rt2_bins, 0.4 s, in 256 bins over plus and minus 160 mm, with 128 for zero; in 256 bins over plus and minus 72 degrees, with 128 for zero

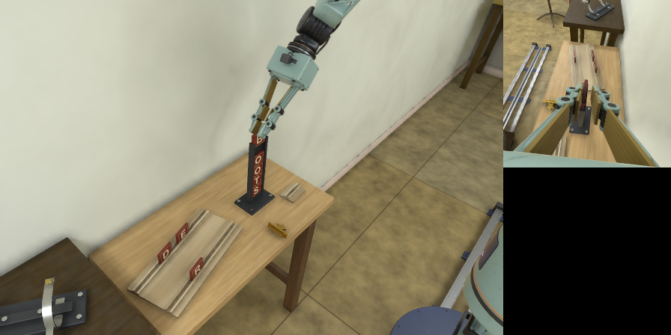R 804 239 1031, -2 69 -73, 100 0 -2, 19. Base. Camera 215 974 1679, 49 -58 -65, -74 -67 4

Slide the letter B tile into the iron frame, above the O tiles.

0 129 128 127 128 126 125 211 128 128 128
